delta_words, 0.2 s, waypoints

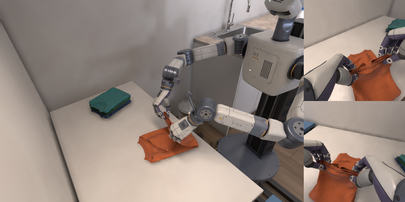R 20 652 740, 27 90 -35, -92 13 -37, 1, tips 16 38 124, 21 54 125, 4 54 125, -13 49 122, -28 51 110. L 67 666 637, -4 90 44, 92 -14 37, 0, tips 15 -42 123, 20 -57 125, 4 -57 125, -13 -53 121, -28 -55 110. Base. Camera 1567, -5 59 80, 100 8 0

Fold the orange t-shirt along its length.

R left 15 down 14 near 4 cw 1 tipright 1 close 1t501516494i499491496m500496498r500499500 L left 14 down 13 near 4 tipaway 1 tipright 1 close 1t502487495i500509497m500503499r500500500l500500500 B500500500
